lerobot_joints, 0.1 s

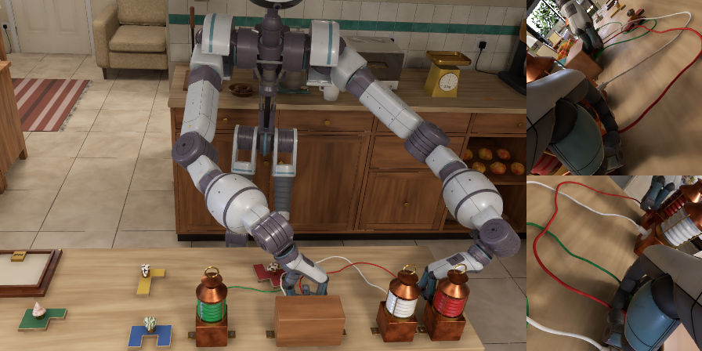R joints 80 4 -58 51 73 -67 -62, 844 142 40, 16 -6 -99, -5 100 -7, 0, tips 26 47 133, 28 67 136, 9 54 86. L joints 72 47 -44 45 106 -78 -99, 801 509 40, 18 -10 -98, -19 97 -13, 0, tips 27 -49 133, 29 -68 136, 9 -56 81. Torso joints 507. Base. Camera 1848 21 1035, -86 -1 -51, -4 100 5
{"right_j1.pos": 79.6, "right_j2.pos": 3.5, "right_j3.pos": -57.8, "right_j4.pos": 51.0, "right_j5.pos": 72.9, "right_j6.pos": -66.9, "right_j7.pos": -62.5, "right_grip.pos": 0, "right_thumb_x.pos": 26.2, "right_thumb_y.pos": 46.9, "right_thumb_z.pos": 133.0, "right_index_x.pos": 28.0, "right_index_y.pos": 67.3, "right_index_z.pos": 135.7, "right_middle_x.pos": 8.7, "right_middle_y.pos": 54.2, "right_middle_z.pos": 86.3, "left_j1.pos": 71.6, "left_j2.pos": 46.6, "left_j3.pos": -43.7, "left_j4.pos": 45.4, "left_j5.pos": 106.3, "left_j6.pos": -78.1, "left_j7.pos": -98.8, "left_grip.pos": 0, "left_thumb_x.pos": 26.7, "left_thumb_y.pos": -48.6, "left_thumb_z.pos": 132.9, "left_index_x.pos": 28.7, "left_index_y.pos": -68.2, "left_index_z.pos": 135.7, "left_middle_x.pos": 8.9, "left_middle_y.pos": -55.7, "left_middle_z.pos": 81.1, "t1.pos": 507.4, "forward.pos": 0.0, "left.pos": 0.0, "turn_left.pos": 0.0}

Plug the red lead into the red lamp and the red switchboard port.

{"right_j1.pos": 80.2, "right_j2.pos": 2.4, "right_j3.pos": -57.5, "right_j4.pos": 48.0, "right_j5.pos": 73.4, "right_j6.pos": -66.5, "right_j7.pos": -64.2, "right_grip.pos": 0, "right_thumb_x.pos": 25.1, "right_thumb_y.pos": 54.7, "right_thumb_z.pos": 129.9, "right_index_x.pos": 28.8, "right_index_y.pos": 61.3, "right_index_z.pos": 131.7, "right_middle_x.pos": 8.7, "right_middle_y.pos": 54.2, "right_middle_z.pos": 85.0, "left_j1.pos": 72.8, "left_j2.pos": 45.2, "left_j3.pos": -44.0, "left_j4.pos": 42.6, "left_j5.pos": 106.0, "left_j6.pos": -78.5, "left_j7.pos": -99.9, "left_grip.pos": 0, "left_thumb_x.pos": 26.6, "left_thumb_y.pos": -61.6, "left_thumb_z.pos": 125.9, "left_index_x.pos": 30.6, "left_index_y.pos": -55.2, "left_index_z.pos": 127.7, "left_middle_x.pos": 8.9, "left_middle_y.pos": -55.7, "left_middle_z.pos": 80.0, "t1.pos": 508.3, "forward.pos": 0.0, "left.pos": 0.0, "turn_left.pos": 0.0}
